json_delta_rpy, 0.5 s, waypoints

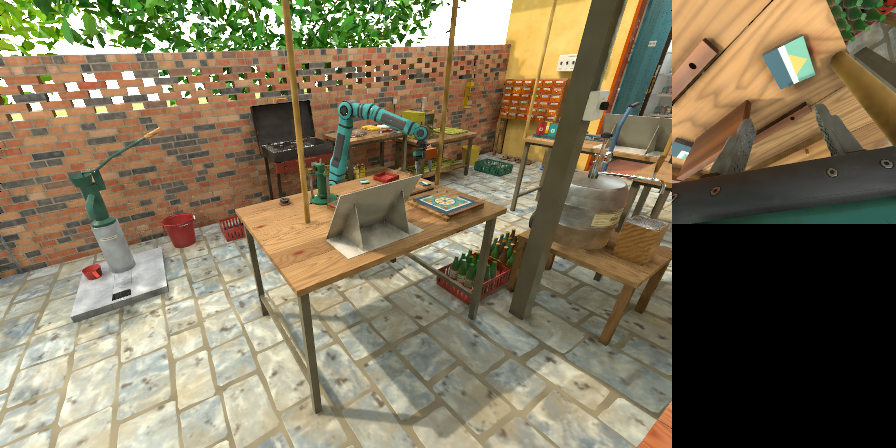R 223 -700 101, -14 -25 -96, 85 -53 2, 68. Base. Camera -1317 -1858 697, 52 72 -45, 79 -61 -5

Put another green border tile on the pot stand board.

{"arm": {"position": {"x": 30.1, "y": 7.8, "z": -36.8}, "rotation": {"roll": -0.8, "pitch": 1.4, "yaw": 11.6}}, "base": {"forward": 0.1, "left": 0.0, "turn_left": 0.0}}
